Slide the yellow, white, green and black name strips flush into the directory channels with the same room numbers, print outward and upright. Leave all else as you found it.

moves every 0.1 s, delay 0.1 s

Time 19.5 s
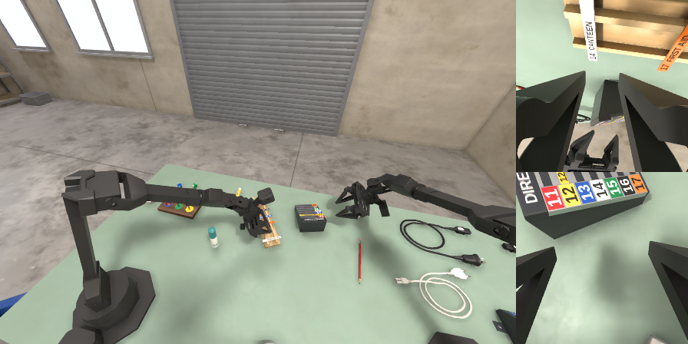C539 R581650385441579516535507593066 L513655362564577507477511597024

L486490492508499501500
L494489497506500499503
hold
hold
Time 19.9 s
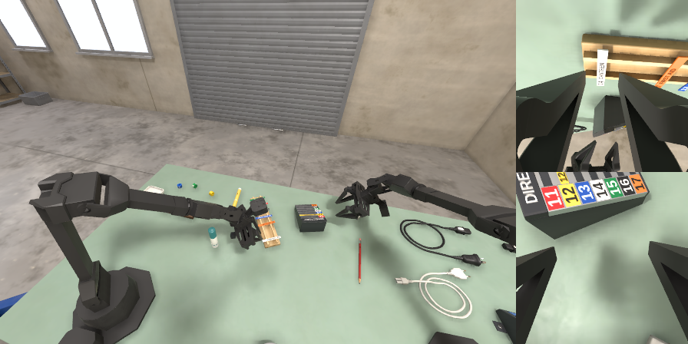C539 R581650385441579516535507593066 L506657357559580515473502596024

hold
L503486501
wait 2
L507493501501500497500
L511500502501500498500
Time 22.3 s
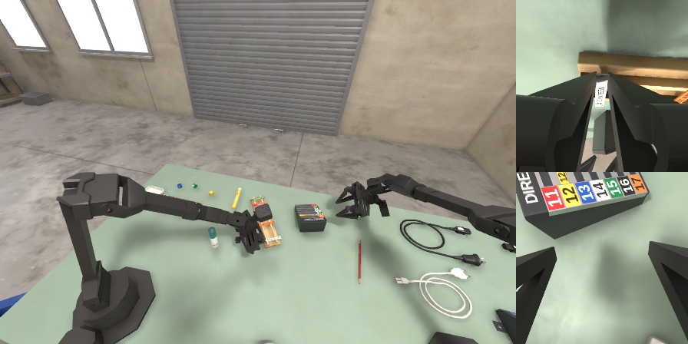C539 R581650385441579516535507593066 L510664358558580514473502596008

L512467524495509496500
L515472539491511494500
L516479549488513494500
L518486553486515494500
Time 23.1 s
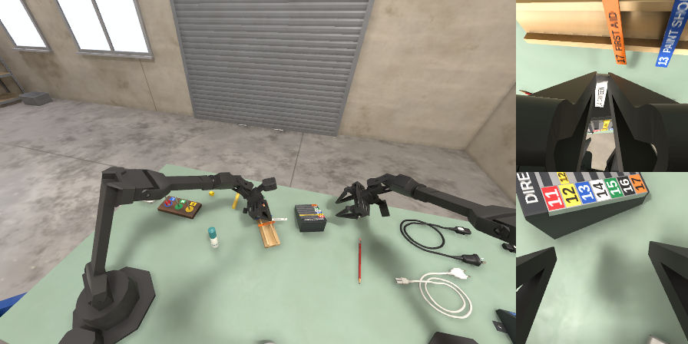C539 R581650385441579516535507593066 L517657379563576482500524597008

L524494525492511496500
L526496511
L523495502
L517493499
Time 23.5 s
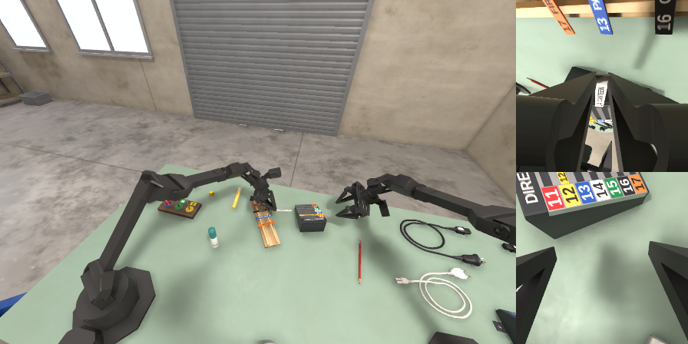C539 R581650385441579516535507593066 L523657389562571465512535593008

hold
L507491500
hold
hold
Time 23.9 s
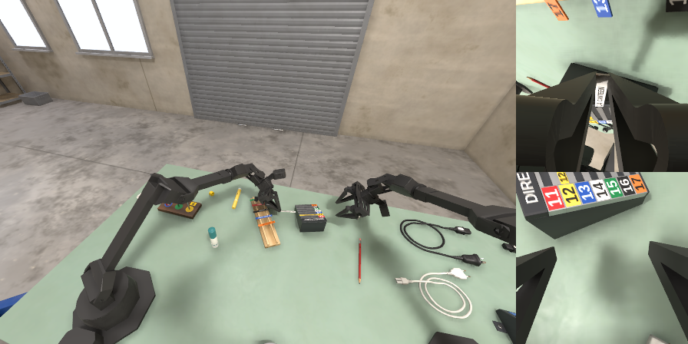C539 R581650385441579516535507593066 L526658388561570464514535593008

hold
L506491501
L509492501
L511492500
L512492499
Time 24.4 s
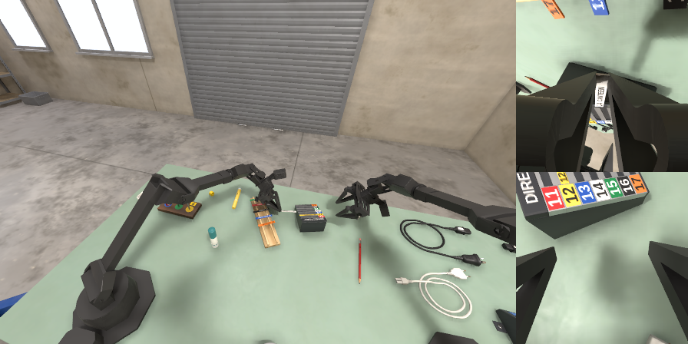C539 R581650385441579516535507593066 L527658389561570464514535593008

L511492499
L509492499
L507492501
L507492502
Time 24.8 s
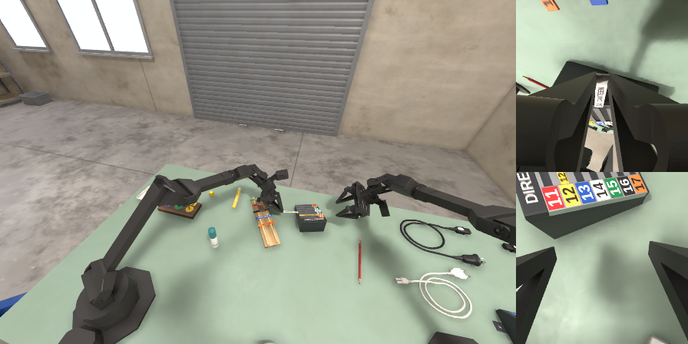C539 R581650385441579516535507593066 L529659388561570464514535593008

L507491504501499498500
L507490504501498498500
L507485502502498498500
L505481501
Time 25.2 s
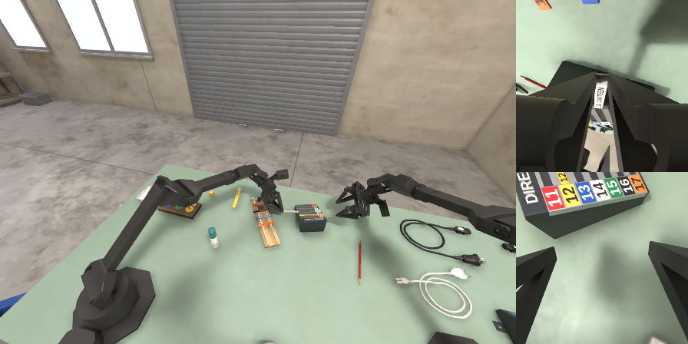C539 R581650385441579516535507593066 L529660389561571464513536593008

L505479500503497498500
L505477498503494499500
L505475497503491500500
L506472497503490500500
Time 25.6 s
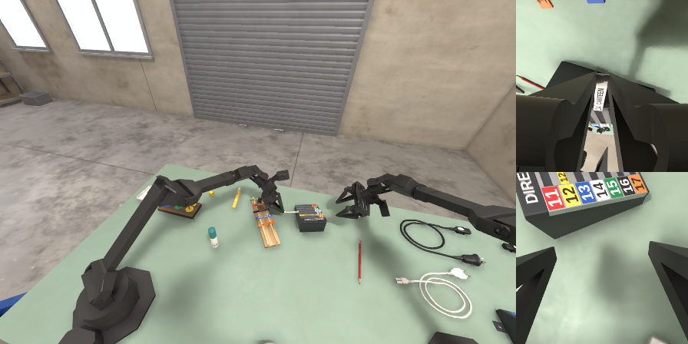C539 R581650385441579516535507593066 L530660389561572466509536593008

L505473499503492499500
hold
L504474502
hold
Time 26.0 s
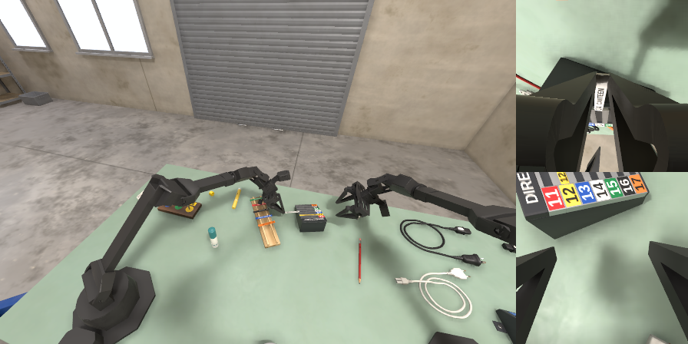C539 R581650385441579516535507593066 L530660387561573471501536593008

hold
L505471502504500496500
L507468502
L508468501504499497500
L509470500503498499500
L508478500503498500500
L507485499502499500500
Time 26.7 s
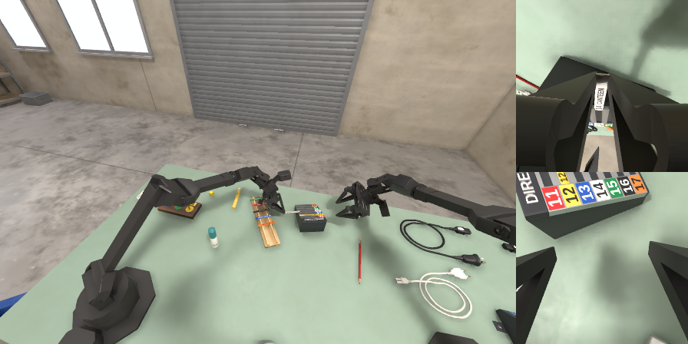C539 R581650385441579516535507593066 L531659387560574472499537593008

L508488499502499500500
L511487498501499501500
L516487498
L521488499
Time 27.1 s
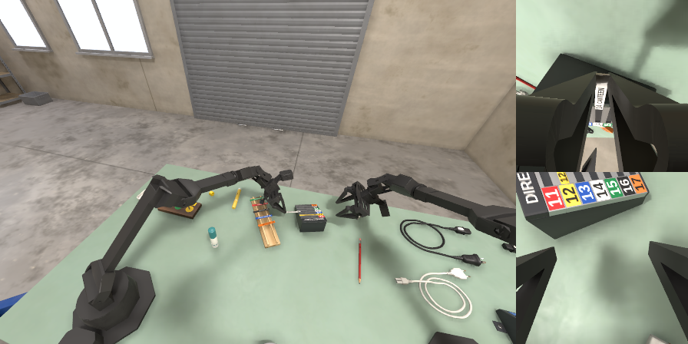C539 R581650385441579516535507593066 L532658387559576473495536593008

L524489499
L526489499502501498500
L525488499
L523487498
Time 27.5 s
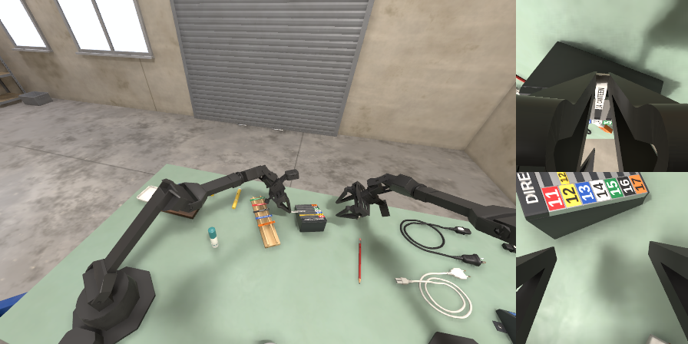C539 R581650385441579516535507593066 L537658387558577473494537593008

L517487498
hold
L508487498
hold
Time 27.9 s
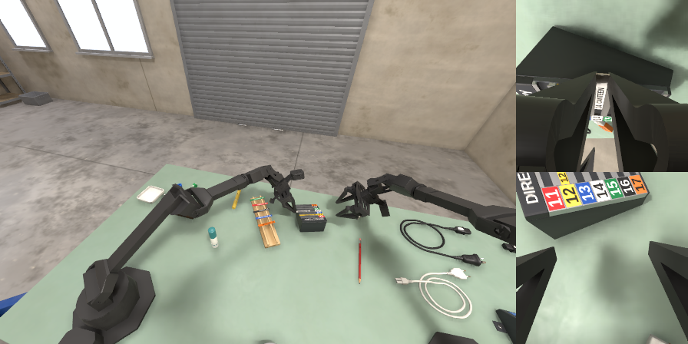C539 R581650385441579516535507593066 L541658387558577473494536593008

hold
hold
L505482498502500497508
L503477499502500495500
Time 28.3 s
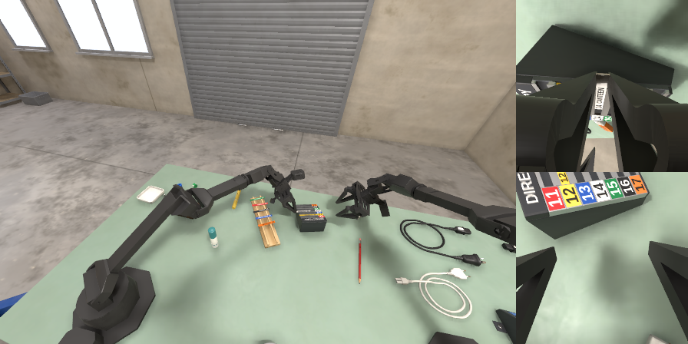C539 R581650385441579516535507593066 L542658387558577473494536593008

L498476500502499492500
L493473502503498488500
L491469505504496484500
L491470508504494483500
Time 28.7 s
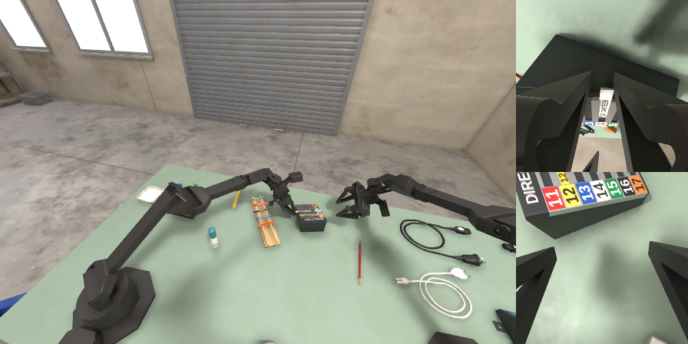C539 R581650385441579516535507593066 L540660386561575473496537593016

L493473507503493483500
L495474504502493483500
L497474503502494484500
L499475504502495487500
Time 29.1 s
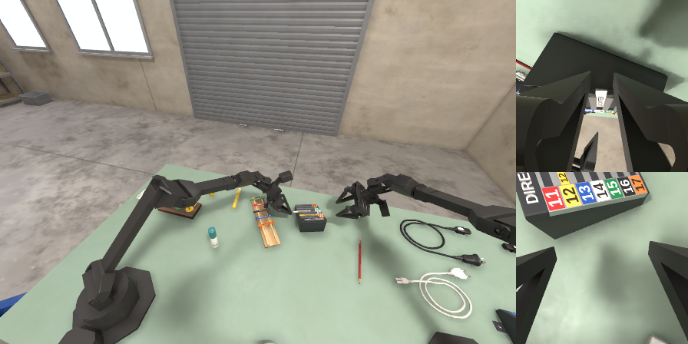C539 R581650385441579516535507593066 L537659387572565478496536593016

L501480505
L503485504501497494492
L506485504
L507485503
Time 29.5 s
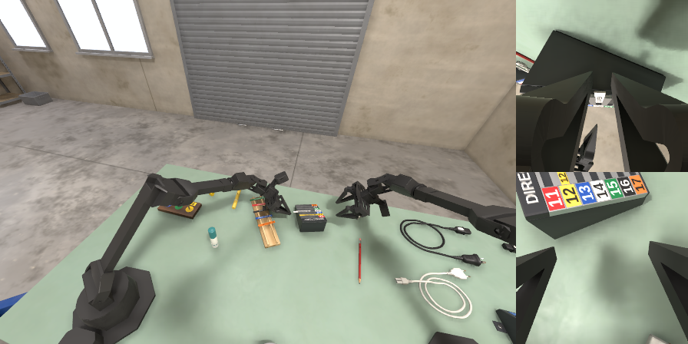C539 R581650385441579516535507593066 L537660387577560480496537593009

L507486503
hold
hold
hold
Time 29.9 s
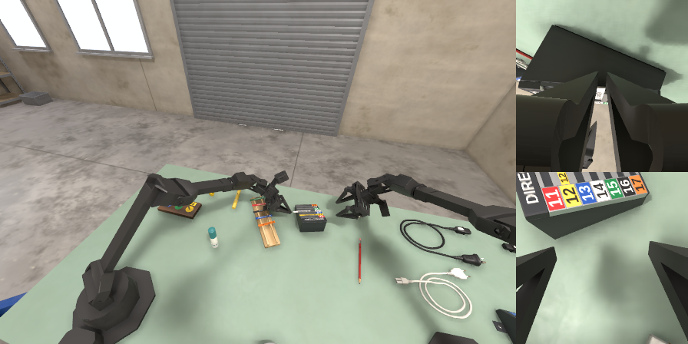C539 R581650385441579516535507593066 L537659387578560480495537593006

hold
L507489501501500498494
L509488501
L511488500
L512488499
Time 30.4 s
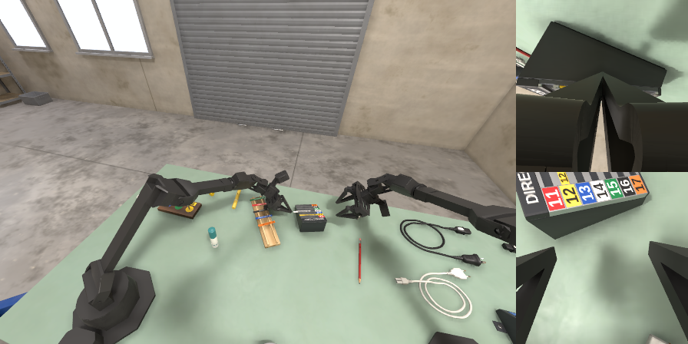C539 R581650385441579516535507593066 L538659388578560481495537593000

L514489498
L515489498
L516489497
L517488497502501497500
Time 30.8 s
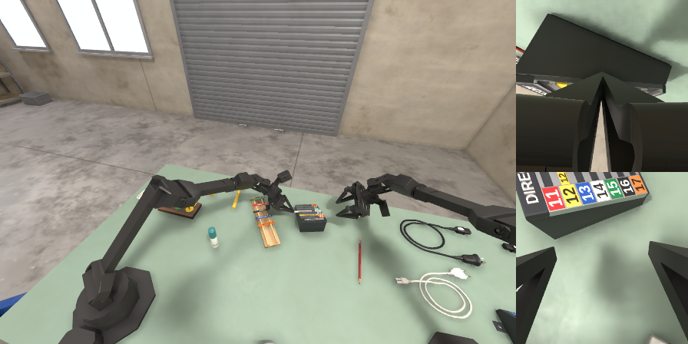C539 R581650385441579516535507593066 L540658388578560481494537593000

L516488496
L515488497
L513488497
hold
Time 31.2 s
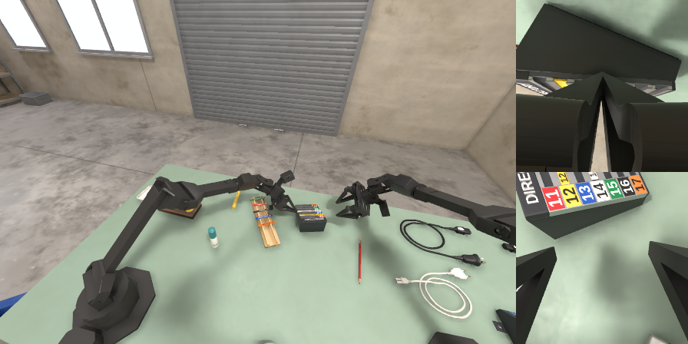C539 R581650385441579516535507593066 L543658388578559481495537593000

hold
hold
L499481498
L490474500502501497500
L477467504503501498500
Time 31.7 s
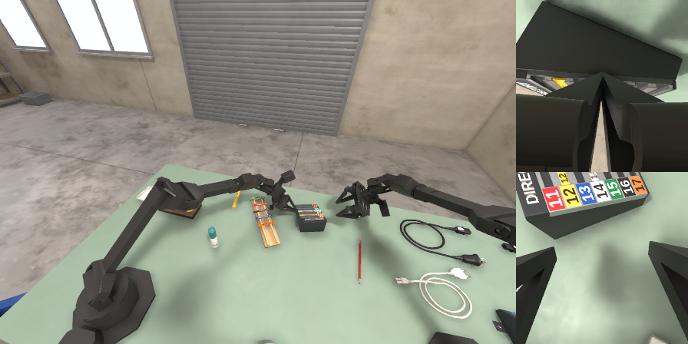C539 R581650385441579516535507593066 L544658388578560481495536593000

L465457511505500498510
L453458523509496499509
L444469531514493501514
L439479534516491503500
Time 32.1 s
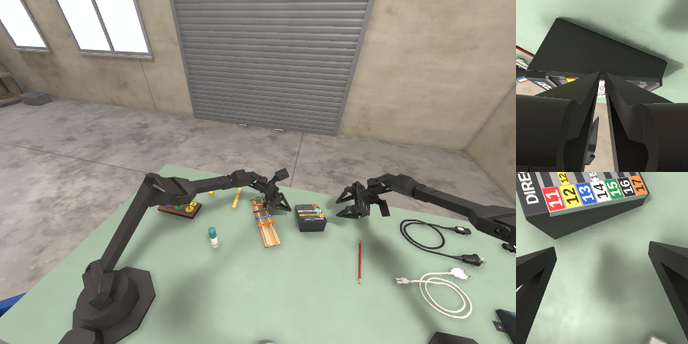C539 R581650385441579516535507593066 L535655389577561481495535594008

L437484533517491504506
L437486532517492504500
L437487531517492504505
L440487530517492504500
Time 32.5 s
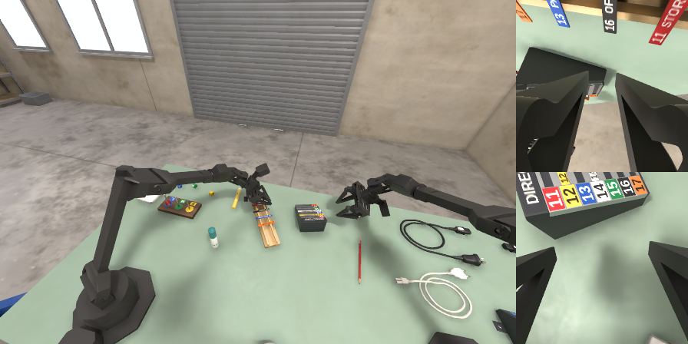C539 R581650385441579516535507593066 L515655398573568497485520597019

L446486528515492503500
L459485521513494502500
L473485514510496501500
L487484508
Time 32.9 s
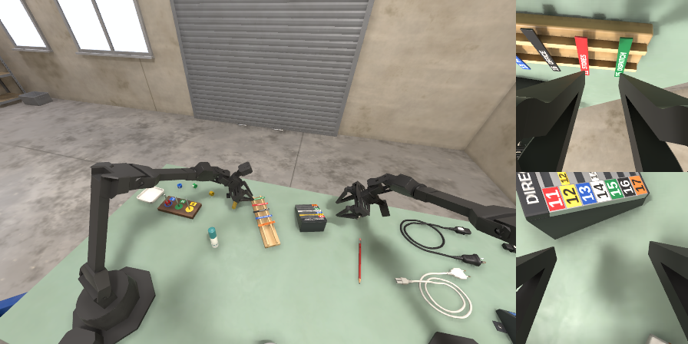C539 R581650385441579516535507593066 L497657406569572512477505597024

hold
hold
hold
L502492503502499498500
L505502503501498498500
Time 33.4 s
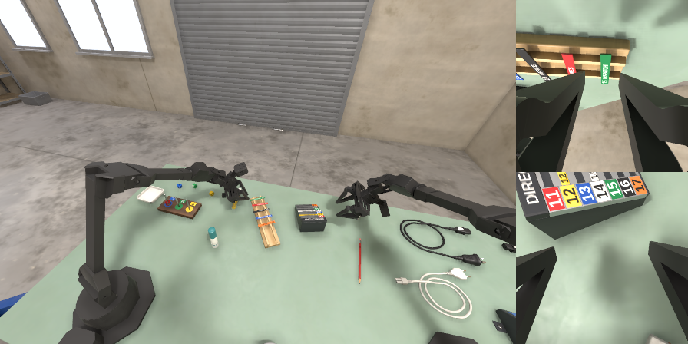C539 R581650385441579516535507593066 L493658407567572515476502597024

L510507506501496497500
L513512508501495497500
L513509507
L511504507
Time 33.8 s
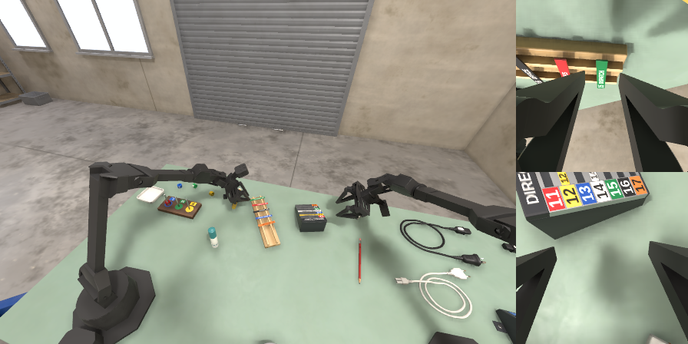C539 R581650385441579516535507593066 L494661408568571518473502596024

L509498507503499498500
hold
hold
hold
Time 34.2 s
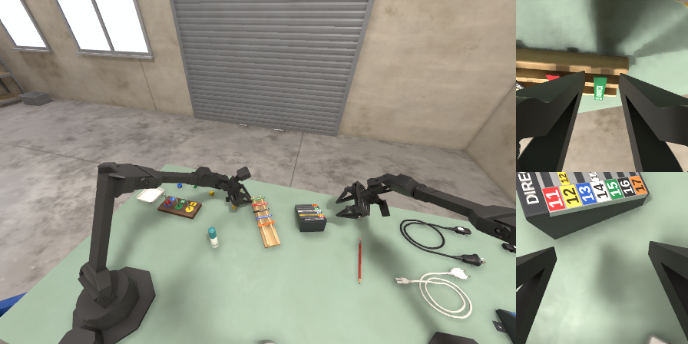C539 R581650385441579516535507593066 L496664409568571519471502596024

hold
L504491504502500498483
hold
hold
hold
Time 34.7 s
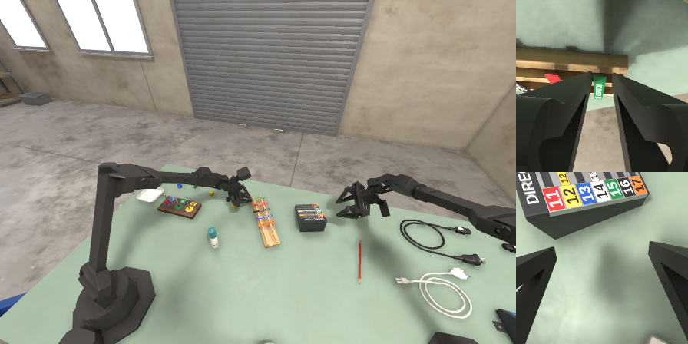C539 R581650385441579516535507593066 L496664409568571519471501596010

hold
hold
L503485504502500498497
L503471505503500498500
L508465501501502497500
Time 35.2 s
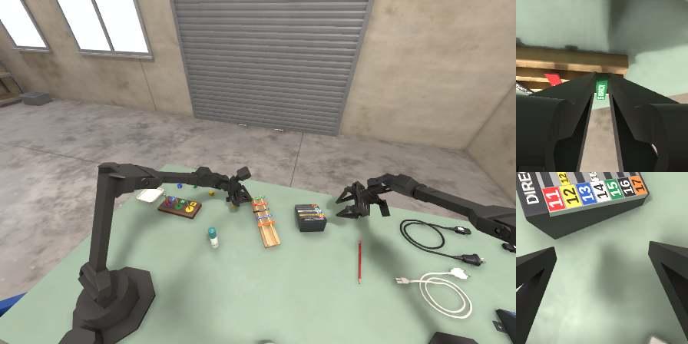C539 R581650385441579516535507593066 L496664409568571519471502596008

L516466494497507497500
L526470488494512496500
L534476481491516495500
L538485477488519495500
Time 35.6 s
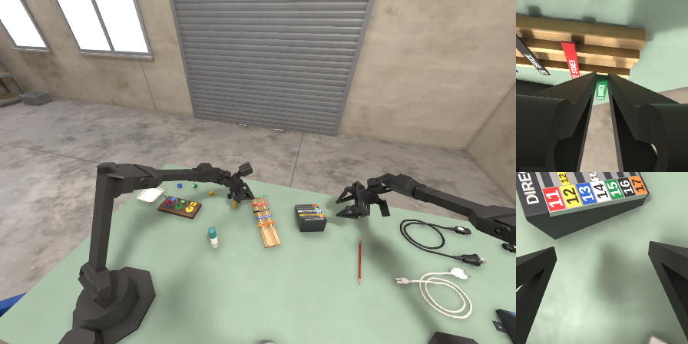C539 R581650385441579516535507593066 L500658407570571510477508597008

L540490475487520496500
L541490475486520495500
L541490475487520495500
L541491476488517495500
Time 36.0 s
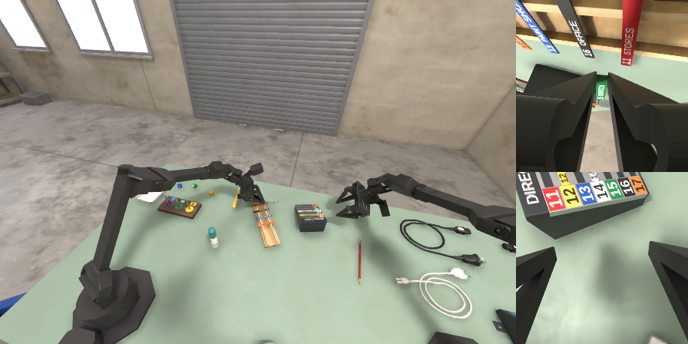C539 R581650385441579516535507593066 L512657399572567484498525597008

L540493480491513495500
L536494486495508496500
L530495493
L521494498
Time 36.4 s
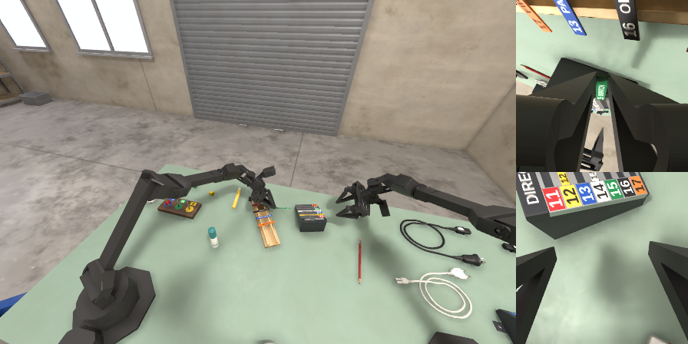C539 R581650385441579516535507593066 L523659393571563467512535593008

L513492501
hold
hold
L504490502
hold
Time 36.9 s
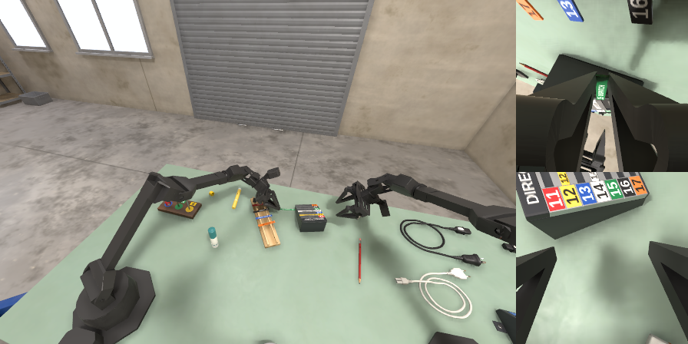C539 R581650385441579516535507593066 L526659392571562467513535593008

hold
L507491501
L510492501502500498500
L512492500
L512492500
L511491500
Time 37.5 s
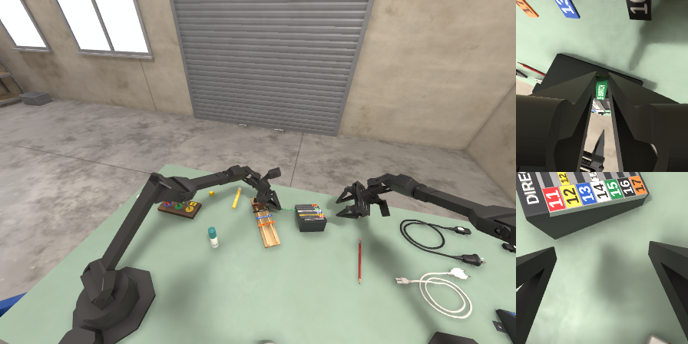C539 R581650385441579517535507593066 L527660392571562467513535593008

L509492502
L507492503
L507492504
L507491504501499498500
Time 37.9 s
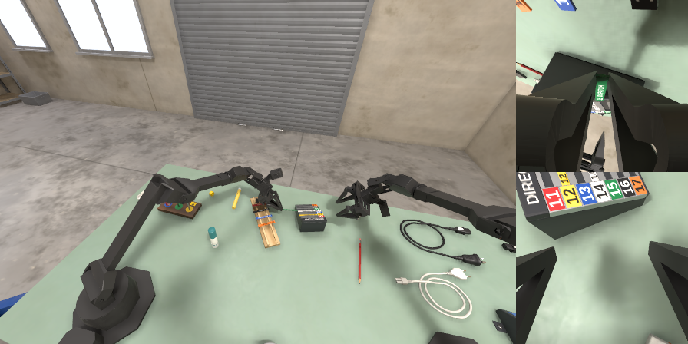C539 R581650385441579517535507593066 L529660392571563467513535593008

L506490504501498499500
L505484502
L504479501503499498500
L505477500503497498500
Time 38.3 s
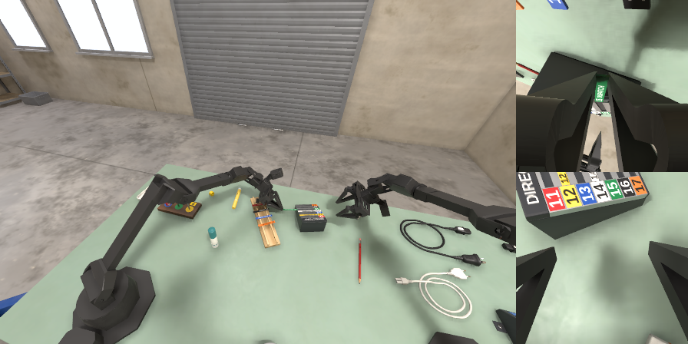C539 R581650385441579517535507593066 L529661393571563467511536593008

L505475499503494499500
L506473497503491500500
L506471497503490500500
hold
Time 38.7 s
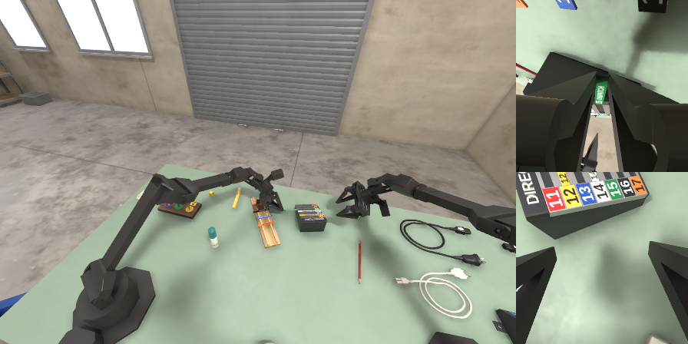C539 R581650385441579517535507593066 L530661392570564470506536593008

L505473500
hold
hold
L505479501503500497500
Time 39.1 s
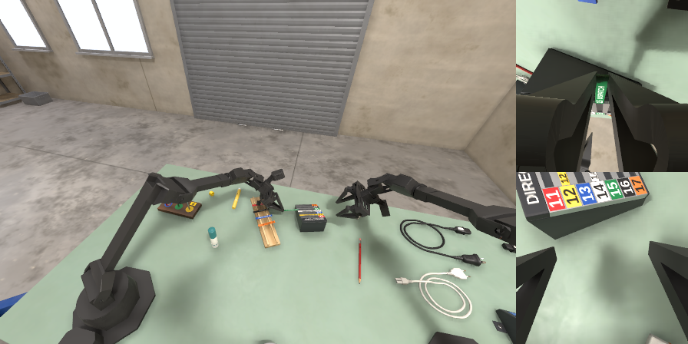C539 R581650385441579517535507593066 L530660391571566474500536593008

L506484500502500498500
L506486500501500500500
L508487499501500502500
L511486499501500502500
L514487498502500501500
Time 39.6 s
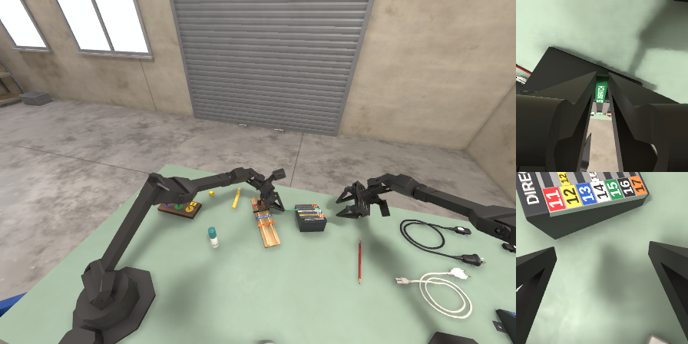C539 R581650385441579517535507593066 L531660391569568474498537593008

L519488499
L523488499
L526489499
L527489499
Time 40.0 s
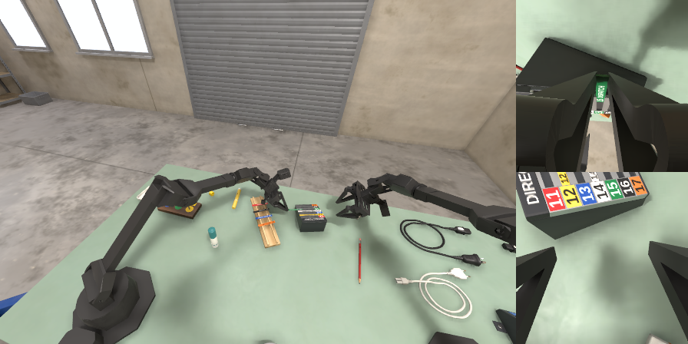C539 R581650385441579517535507593066 L535659391568569475497537593008

L525489499
L523488498
hold
L512488497
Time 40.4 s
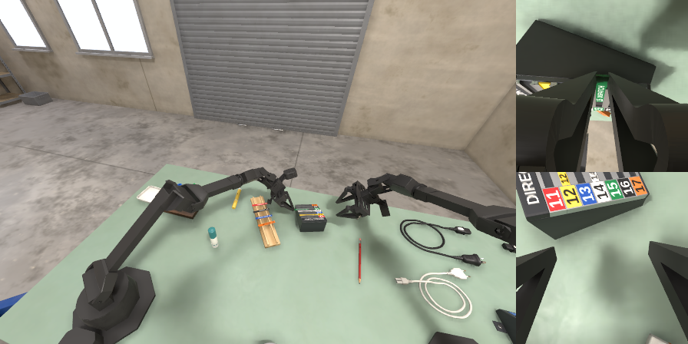C539 R581650385441579517535507593066 L541660391568569475497537593008

hold
hold
hold
L506482498502501497508
L504477499502500496500
